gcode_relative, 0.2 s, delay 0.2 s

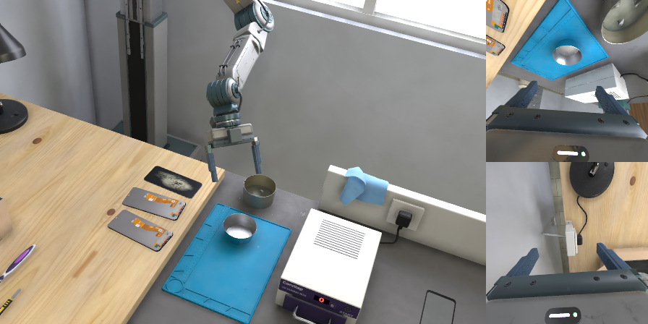R 724 -239 284, 0 0 -100, 0 100 0, 110. L 570 672 132, 49 45 -75, -68 73 0, 110. Camera 1561 995 1060, -73 -23 -65, -37 92 9

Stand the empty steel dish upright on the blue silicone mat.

M2
